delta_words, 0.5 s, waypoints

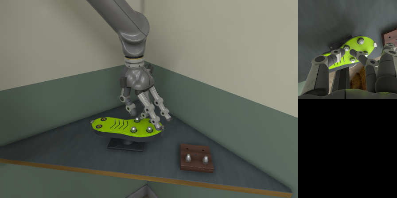R -46 343 547, 0 100 0, 81 0 -59, 13, tips 0 -19 176, 30 113 167, 0 17 178, -30 111 167. Base. Camera 461, -1 47 88, 100 1 0

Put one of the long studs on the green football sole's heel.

R right 97 up 15 near 78 ccw 29 open 15t500492500i500512490m500507500r500513490 B500500500
